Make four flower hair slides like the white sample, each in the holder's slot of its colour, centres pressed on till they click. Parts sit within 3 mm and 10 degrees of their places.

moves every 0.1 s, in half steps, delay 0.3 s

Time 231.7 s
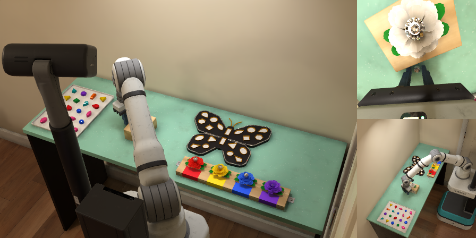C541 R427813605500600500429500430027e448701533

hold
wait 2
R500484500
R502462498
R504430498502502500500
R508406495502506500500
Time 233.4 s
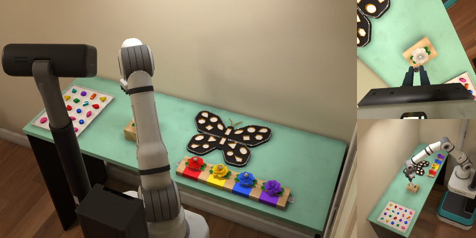C541 R441778594500600501416500445015e459675513

R587508432500514498500
R587510434498514500500
R587510432498516500500
R587510432500516498500
R587508432500514498500
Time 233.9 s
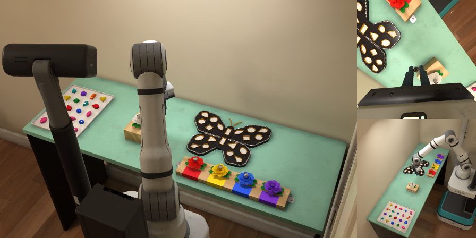C541 R467780575500600501409500459015e470666501

R587508432500514500500
R589510434498514500500
R589510434498516498500
R587508434500516498500
R587508432500514498500
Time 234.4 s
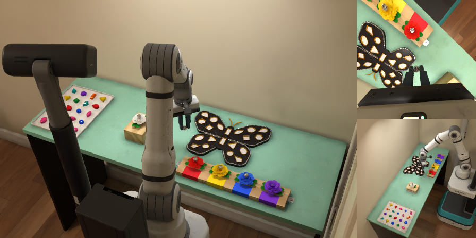C541 R490783558499600501404500472015e478661491

R587510432500514498500
R587510434498516498500
R589510434498516500500
R589510434500514500500
R589510432500514498500
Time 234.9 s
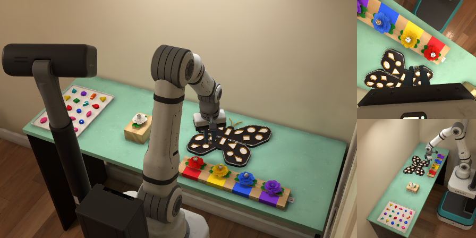C541 R511785543500600501401500484015e487659483

R587508432498514498500
R587508434498516498500
R590510436500516498500
R589514434500512498500
R588516436498508498500
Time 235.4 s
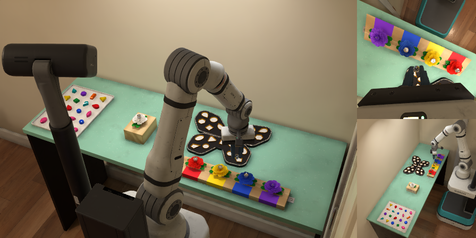C541 R535788525500600501400500498015e496660478

R578520443498506500500
R565524453
R541528471500502498500
R519528488
R504522498
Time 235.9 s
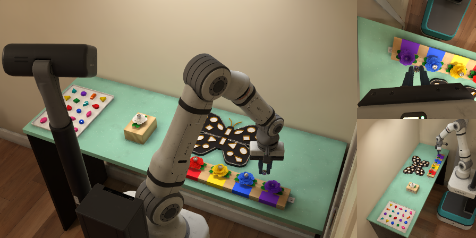C541 R559792507500600500400500510015e509663474

R502514500
hold
hold
hold
hold
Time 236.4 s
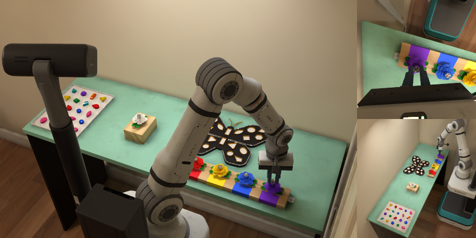C541 R565798503500600500401500511015e515666475

hold
R500502500
R500504500
R502506500
R502506500
R500508500
R498508500
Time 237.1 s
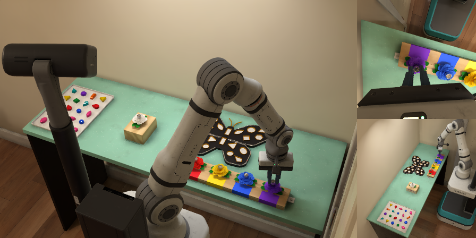C541 R565799503500600500401500510015e516666475

R498510500
R500510500
R500510500
R500512500
R500516500
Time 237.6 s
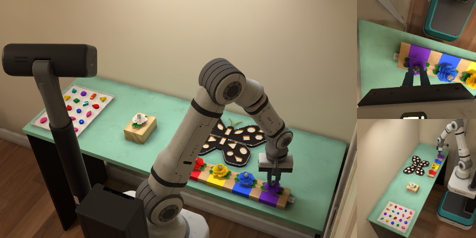C541 R565801503500600500401500510015e517667476

R500518500
R500518500
R500500500
hold
hold
